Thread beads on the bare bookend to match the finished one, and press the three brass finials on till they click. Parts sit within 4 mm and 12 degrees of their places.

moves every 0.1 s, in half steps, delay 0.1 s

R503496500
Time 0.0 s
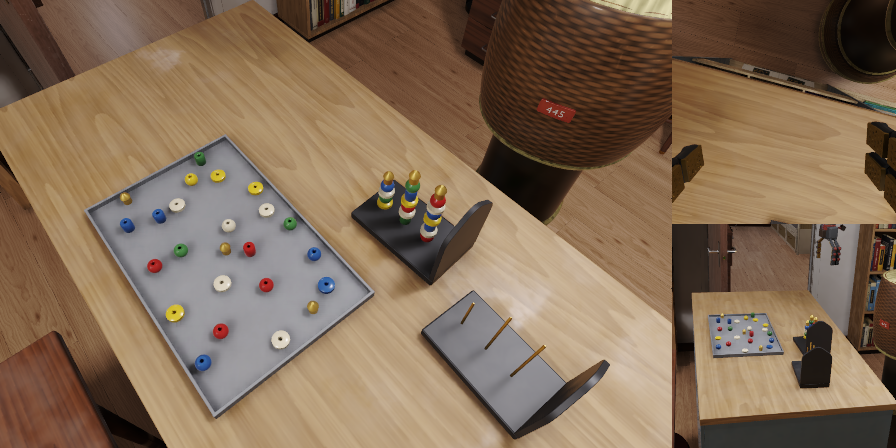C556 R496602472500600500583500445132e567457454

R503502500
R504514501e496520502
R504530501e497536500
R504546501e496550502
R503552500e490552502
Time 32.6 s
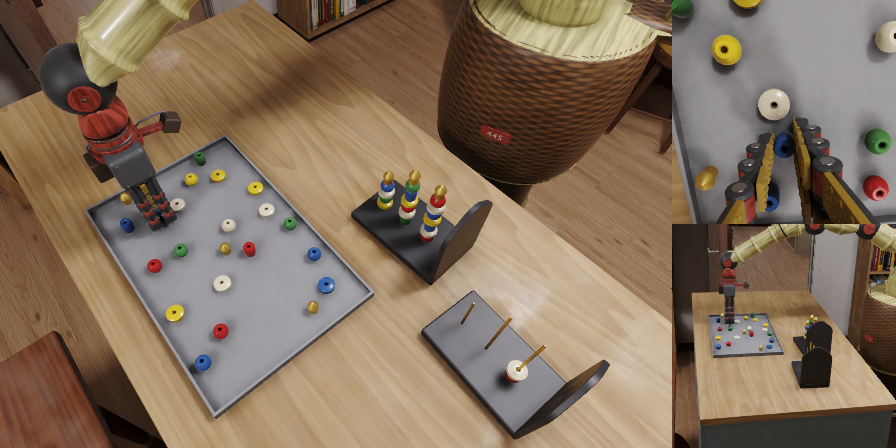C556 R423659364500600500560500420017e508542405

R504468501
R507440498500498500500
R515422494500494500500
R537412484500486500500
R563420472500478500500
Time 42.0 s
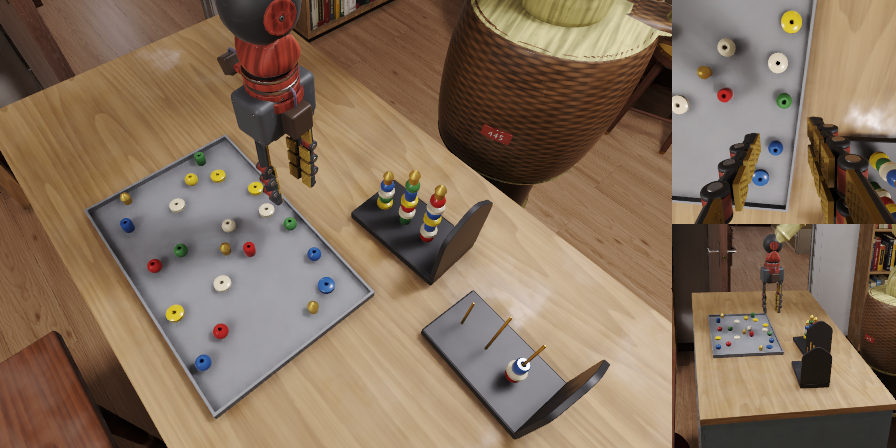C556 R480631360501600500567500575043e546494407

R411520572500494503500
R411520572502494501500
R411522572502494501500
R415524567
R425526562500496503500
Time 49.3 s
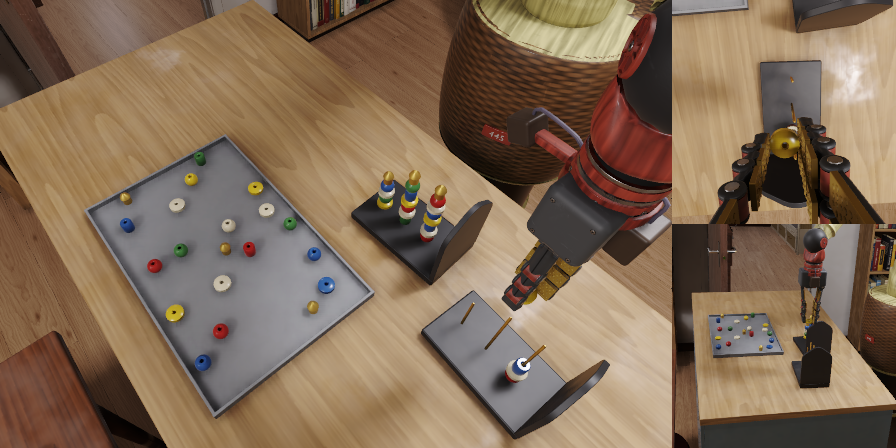C556 R552609303499600500580500560025e582486390

R537512474
R519518490
R507514498
hold
hold
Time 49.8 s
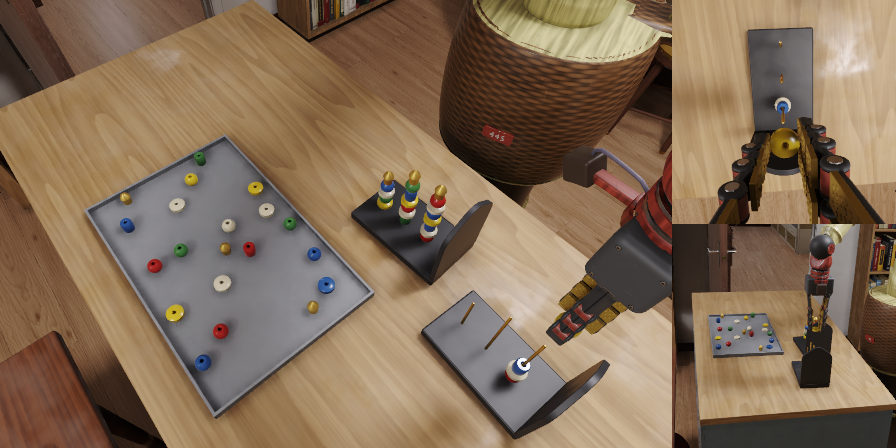C556 R561612296500600500580500560025e585490385

hold
hold
hold
R496496505
hold
hold
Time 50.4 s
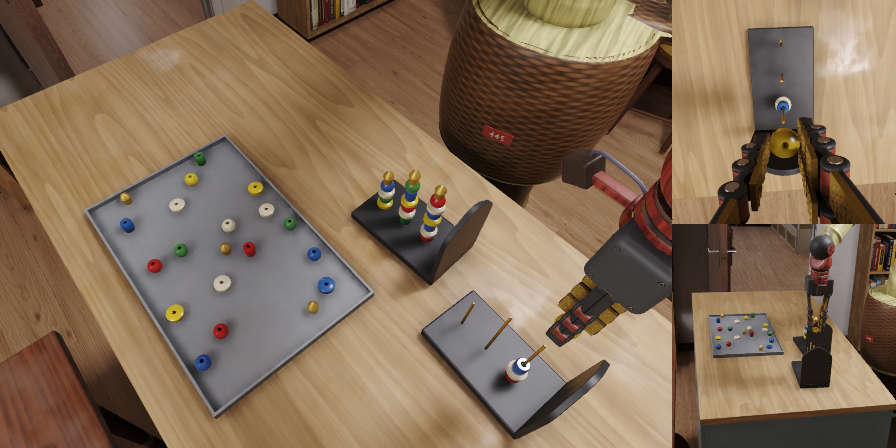C556 R561612296500600500580500560025e585490385

hold
hold
R500508503
R499522502
R500542503
R499552502
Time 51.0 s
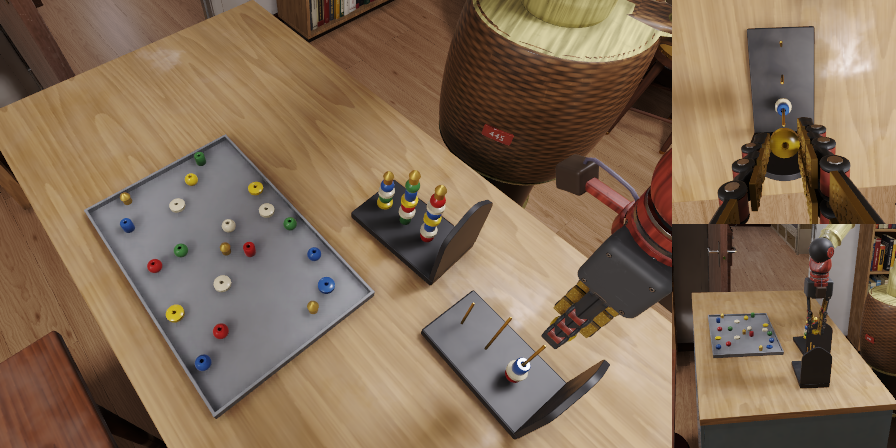C556 R561615296500600500580500560025e585491384

R500550503
R499538504499500502500
R501526506
R501524506
R500534503
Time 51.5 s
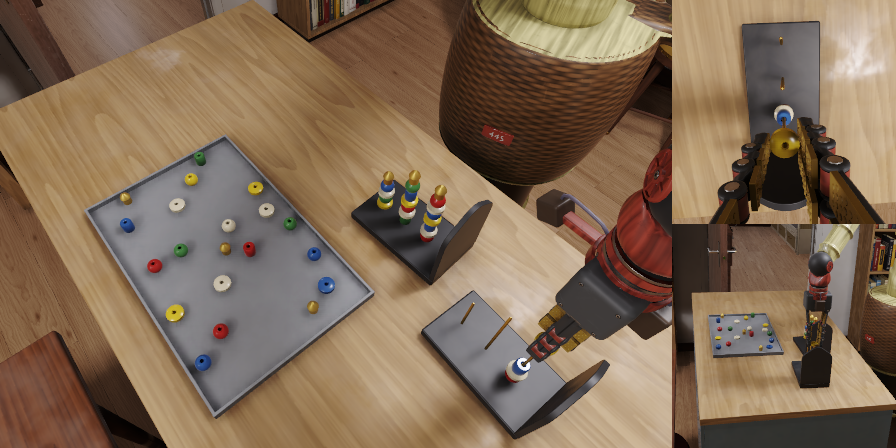C556 R561626296500600500580500560025e584495380

R499548502
R499560502
R499560504500500500518
R501548506
R499528504
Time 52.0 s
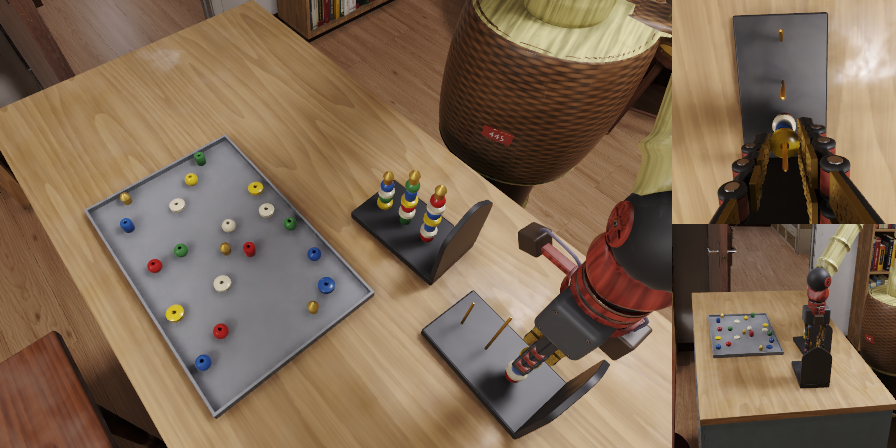C556 R561640296500600501580500560025e582502374

R500510503
hold
R500498503
hold
hold
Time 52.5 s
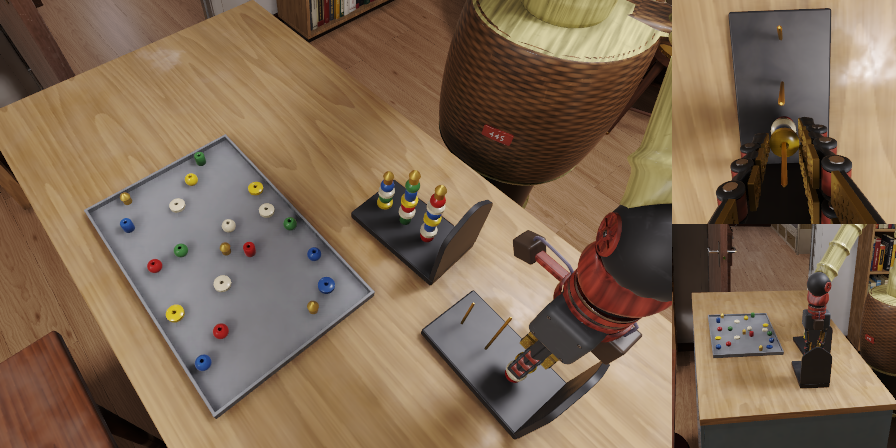C556 R561643296500600500580500560029e582504373

hold
hold
hold
R500482503
R500466503
R499438502
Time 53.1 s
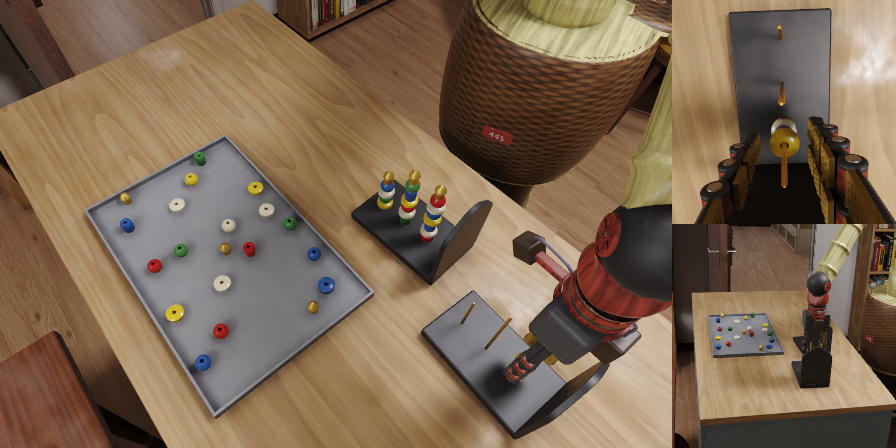C556 R561643296500600500580500560043e582504373

R499418504
R497396503500504500500
R496386505500508500500
R485388511500520500500
R473400519500532500496
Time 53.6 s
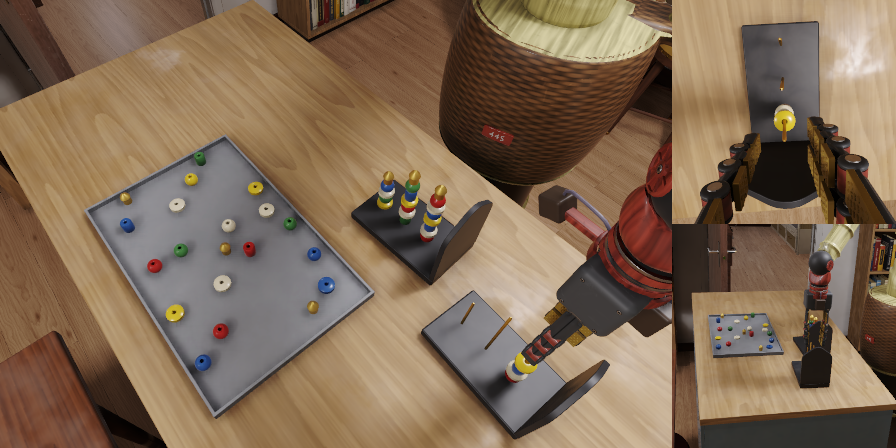C556 R561622297500600500581501558043e584493381

R459420531501538498500
R448436537501540498500
R440458544501540498500
R437472547502540501500
R436486548502540501500
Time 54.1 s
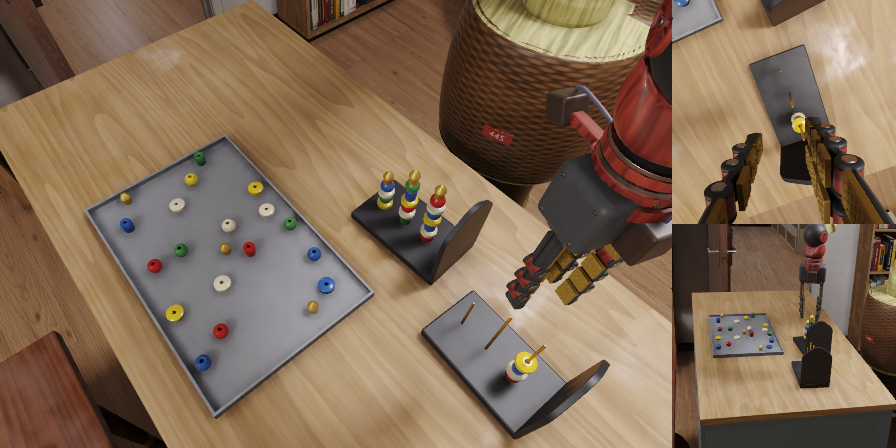C556 R550603304500600500595500530039e582485392

R437494547502540501500
R437504547502540501500
R440506544500540500500
R440508544500540500500
R442510545502540501500
